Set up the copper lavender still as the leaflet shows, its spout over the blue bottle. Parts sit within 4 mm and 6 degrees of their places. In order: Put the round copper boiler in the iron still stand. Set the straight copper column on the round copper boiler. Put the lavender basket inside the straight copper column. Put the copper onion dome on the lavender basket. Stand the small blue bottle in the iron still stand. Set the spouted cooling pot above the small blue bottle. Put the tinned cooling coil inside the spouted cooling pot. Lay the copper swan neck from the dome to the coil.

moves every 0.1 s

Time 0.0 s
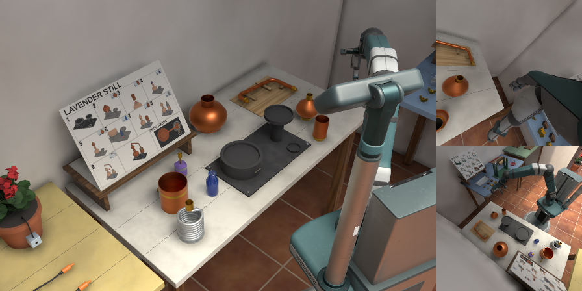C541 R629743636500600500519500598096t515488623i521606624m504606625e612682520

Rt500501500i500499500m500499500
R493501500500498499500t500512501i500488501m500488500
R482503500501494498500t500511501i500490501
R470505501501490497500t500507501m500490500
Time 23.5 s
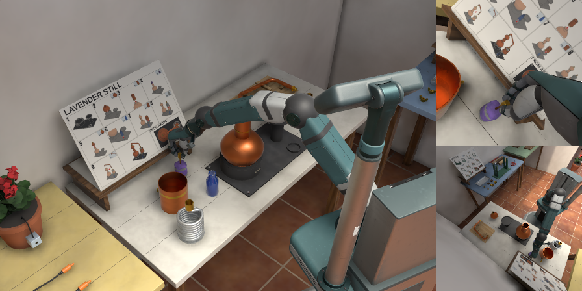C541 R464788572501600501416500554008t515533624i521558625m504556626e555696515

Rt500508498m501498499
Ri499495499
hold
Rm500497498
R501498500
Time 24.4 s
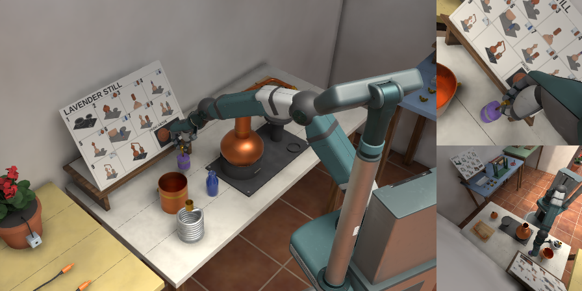C541 R467777573501600502416500555008t515534624i521558626m504555625e559693513

R519454503500503500500t501509498
R522450504500503500500t501509497m500496498
R524449505500503500500
R524449505500503499500
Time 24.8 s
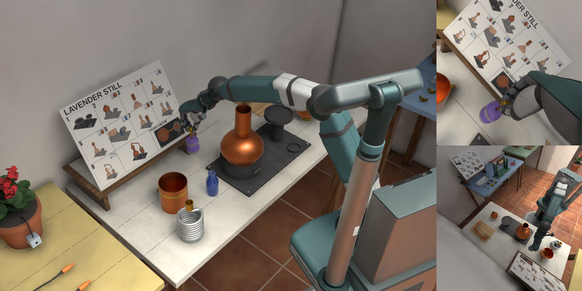C541 R476756574500600502419499558008t515534624i522557626m504555625e569685508

R524449506500503499500
R524449506500504499500
R525450506500504500500
R527450507500504500500
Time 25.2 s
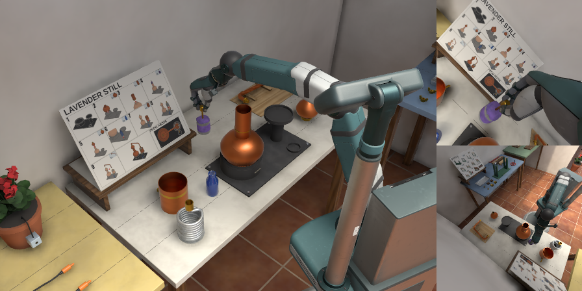C541 R486735576500600502422499563008t515534624i522557626m504555625e578680504

R529452507500504499500
R531454508500505499500
R536458508500506500500
R541464508500507500500
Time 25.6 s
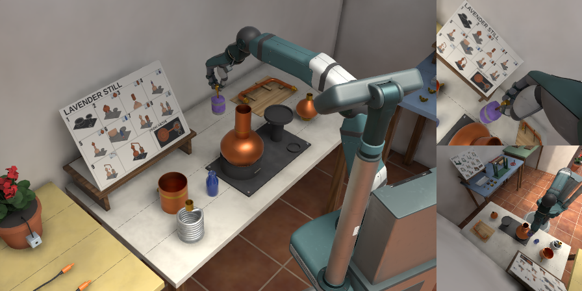C541 R500716579500600502427499569008t515534624i522557626m504555625e585677500

R546475508500507499500
R548487508500508499500
R540499507500507499500
R529506505500505499500
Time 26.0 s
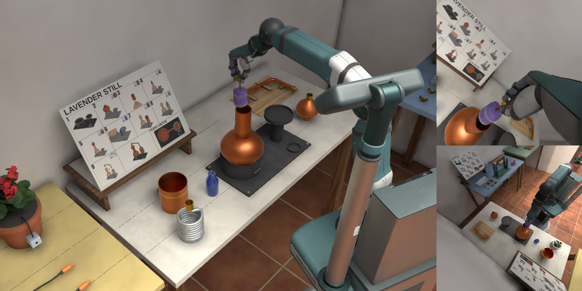C541 R518712581501600501434499576008t515534624i522557626m504555625e594674494

R515507504
R506503502500501500500
hold
Rt502509498i499493498m501497499
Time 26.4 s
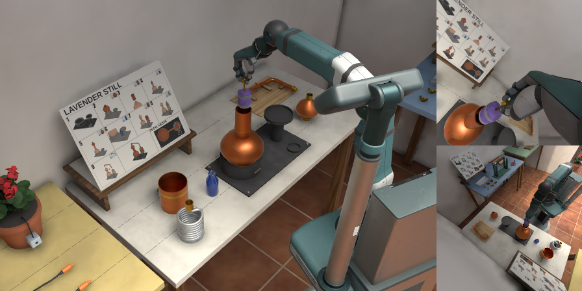C541 R520713581501600501436500577008t515534624i522557626m504555625e596674492

hold
hold
R501505500501502502500
R502509501501504505500
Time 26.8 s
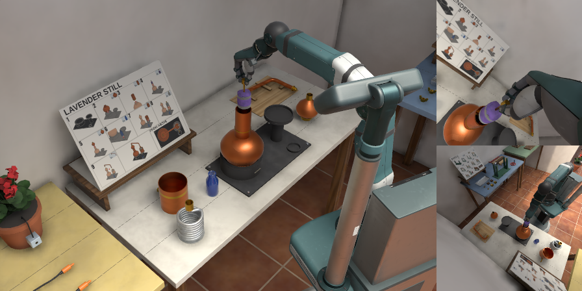C541 R520715582499600502437498578008t516534624i521557626m504555625e596674492

R502511500501504504500
R501511500501502503500
R500513500
R500516500
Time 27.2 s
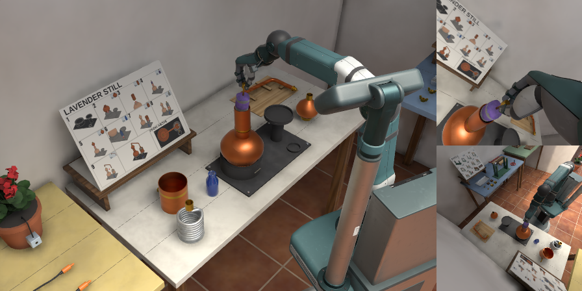C541 R520720581495600503440494580008t516533625i521557626m504555625e598673490

R500522501
R500523501
R500523500
R500523500
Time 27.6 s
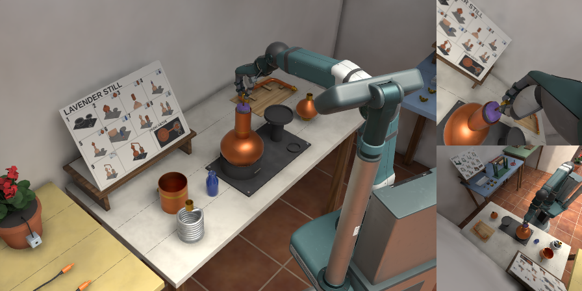C541 R520730582496600503440495580008t516534625i521557626m504555625e598673490

R500522500
R500519500
R500515500
R500510500
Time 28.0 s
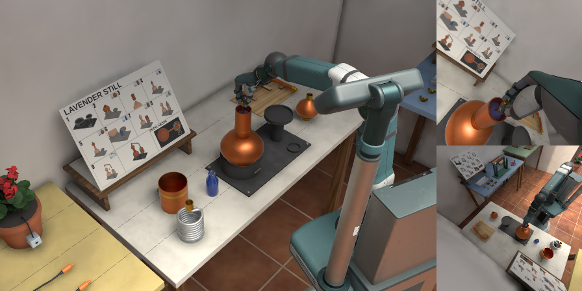C541 R520737582496600503440495580008t516534625i521557626m504555625e597673491

R501505500
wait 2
Rt500509497i499493497
Rt500507498i500495498m500498499
Rt500502500i500498500m500499500
Rt500499500i500501500m500501500
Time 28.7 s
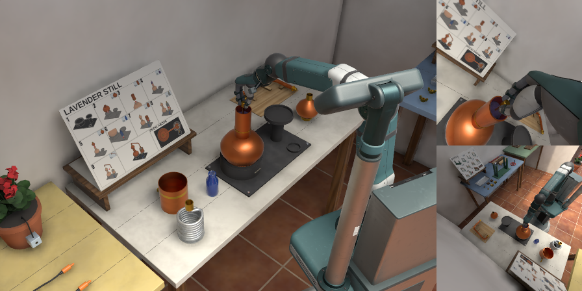C541 R520738582496600503440495580009t516533625i521558626m504555626e597673491

Rt500497500i500503500m500503500
R500501500t500495500i500505500m500505500
Rt500484499i500517499m500519499
R500498500t499483499i500518499m500516499
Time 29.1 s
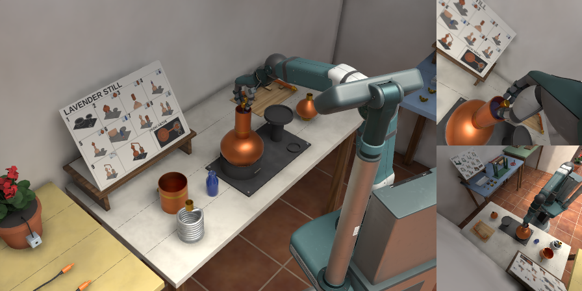C541 R520738582496600503440495580030t516523625i521569626m504567625e597673491

R502489502t499489500m500515500
R506481506501500499500i500505500
R515485514503500498500
R523496523505499496500t500501500
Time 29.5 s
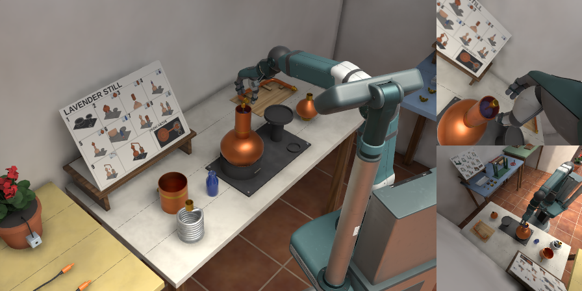C541 R525732586498600506440493579047t515515625i521578625m504577625e598673490

R530509531507499495500
R533518535508499494500
R536522536508499493500
R536523537508499493500
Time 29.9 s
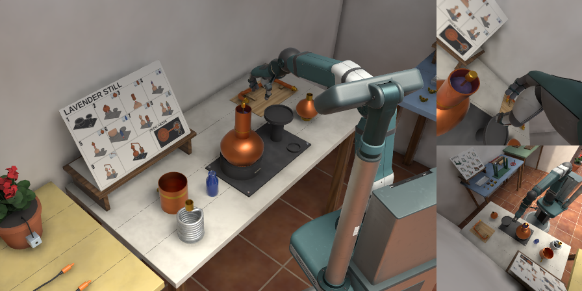C541 R538739600506598517437491577047t515516624i521577625m504577625e598674494

R536523537508499492500
R537522538508498492500
R537522538507498491500
R537522538507498491500
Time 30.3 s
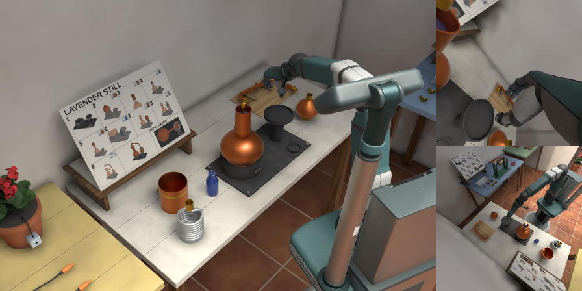C541 R553749616518595527434491575047t515516624i521577625m504577625e596675502

R537521538507498491500
R538521537507498491500
R538521537507498491500
R537521538507498490500
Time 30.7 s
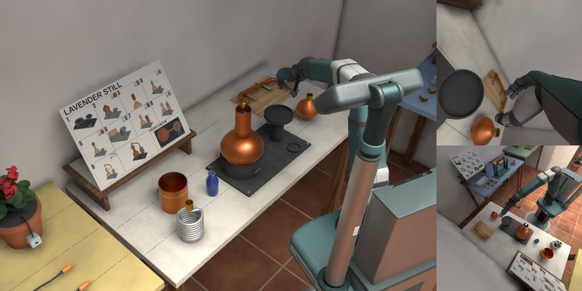C541 R569757632529589536431493572047t515516624i521577625m504577625e596679513

R537521538506498490500
R537521538505498490500
R536522537505498491500
R533523534505498491500
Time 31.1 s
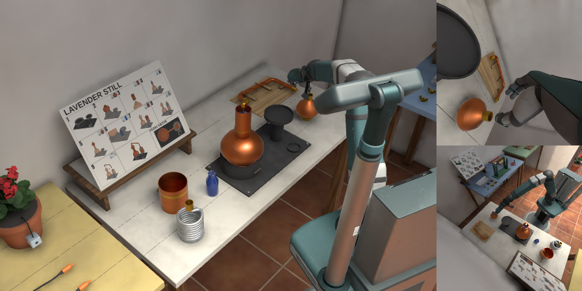C541 R584766647540581543429498570047t515516624i521577625m504577625e598685526

R525523526504499494500
R517520517502500496500
R509511508
R504504503
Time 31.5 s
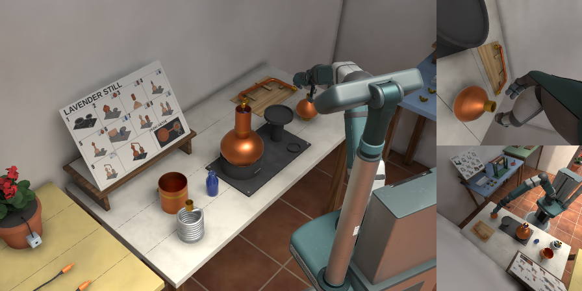C541 R591773654544578545428500570047t515516624i521577625m504577625e599690533

R501500500501500500500
R500500500
hold
R500501501t500501500
R502508503t500508499i500496499m500497499
